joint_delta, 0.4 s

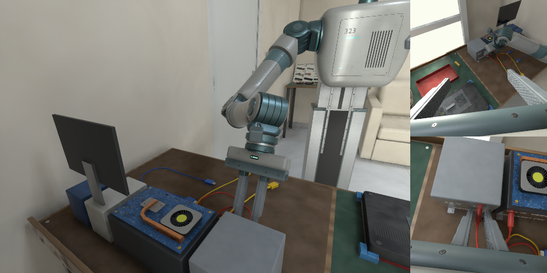R joints 44 29 -35 84 29 -86 38, 779 -327 59, 45 -10 -89, -21 -98 0, 25. L joints 73 33 -46 134 -113 87 49, 552 30 406, 51 -58 -64, -68 -73 12, 128. Torso joints 751. Base. Camera 1118 -270 400, -87 -35 -36, -35 93 -5

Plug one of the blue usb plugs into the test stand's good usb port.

R501501501507502492502502 B500500500
